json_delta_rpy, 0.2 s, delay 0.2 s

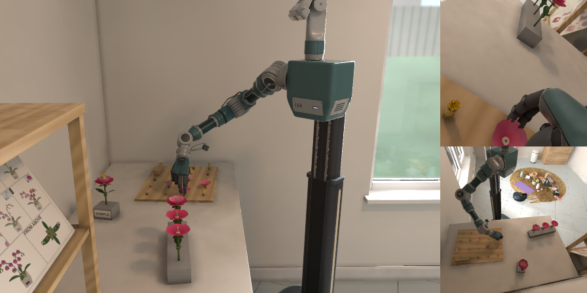R 336 -454 46, 0 0 -100, 77 63 0, 47, tips 15 16 124, 24 78 125, 6 78 125, -10 40 62, -21 39 56. Base. Camera 1376 856 727, -67 -69 -28, -72 69 0

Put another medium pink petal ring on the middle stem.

{"arm": {"position": {"x": -0.1, "y": -0.5, "z": 6.3}, "grip": 0.33, "ring": {"ring_x": 0.1, "ring_y": -0.1, "ring_z": -1.2}, "little": {"little_x": -0.3, "little_y": 0.0, "little_z": -1.1}}}
